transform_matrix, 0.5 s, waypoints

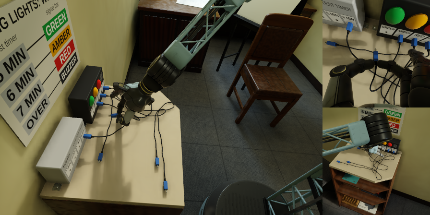R 839 -96 60, 55 12 -83, 32 -94 8, 5, tips 0 -17 158, 30 95 176, 0 12 160, -30 95 176. Camera 625 364 628, 7 -70 -71, -97 -21 11
matrix: 0.773 0.324 0.545 0.839 0.311 -0.943 0.119 -0.096 0.553 0.077 -0.830 0.060; gripper: 0.005; thumb: 0.000 -0.017 0.158; index: 0.030 0.095 0.176; middle: 0.000 0.012 0.160; ring: -0.030 0.095 0.176

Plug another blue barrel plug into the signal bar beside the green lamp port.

matrix: 0.808 0.115 0.578 0.888 0.139 -0.990 0.004 -0.103 0.572 0.077 -0.816 0.047; gripper: 0.000; thumb: 0.000 -0.008 0.152; middle: 0.000 -0.002 0.153
